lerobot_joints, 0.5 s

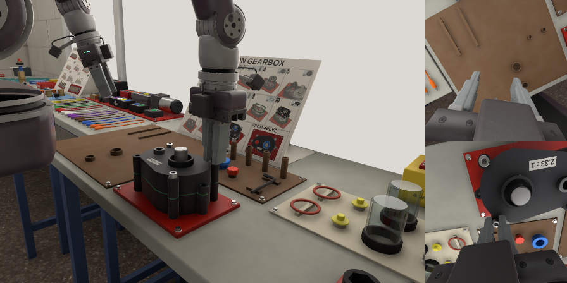R joints 9 14 33 109 1 24 168, 375 -237 979, -1 1 -100, -3 100 1, 12. L joints 9 -7 38 118 35 22 -77, 374 192 1047, 25 -17 -95, -59 -80 -1, 57. Torso joints 777. Base. Camera 13 -607 1168, 66 69 -30, 73 -69 3
{"right_j1.pos": 9.2, "right_j2.pos": 14.3, "right_j3.pos": 32.8, "right_j4.pos": 109.3, "right_j5.pos": 1.3, "right_j6.pos": 24.0, "right_j7.pos": 167.8, "right_grip.pos": 13, "left_j1.pos": 9.1, "left_j2.pos": -6.8, "left_j3.pos": 38.2, "left_j4.pos": 117.7, "left_j5.pos": 34.6, "left_j6.pos": 21.7, "left_j7.pos": -77.0, "left_grip.pos": 60, "t1.pos": 776.8, "forward.pos": 0.0, "left.pos": 0.0, "turn_left.pos": 0.0}

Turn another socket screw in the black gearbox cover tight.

{"right_j1.pos": 9.2, "right_j2.pos": 13.9, "right_j3.pos": 33.3, "right_j4.pos": 109.3, "right_j5.pos": 1.1, "right_j6.pos": 23.8, "right_j7.pos": 123.8, "right_grip.pos": 29, "left_j1.pos": 9.2, "left_j2.pos": -6.8, "left_j3.pos": 38.3, "left_j4.pos": 117.7, "left_j5.pos": 34.7, "left_j6.pos": 21.7, "left_j7.pos": -77.0, "left_grip.pos": 60, "t1.pos": 776.8, "forward.pos": 0.1, "left.pos": 0.1, "turn_left.pos": 0.0}
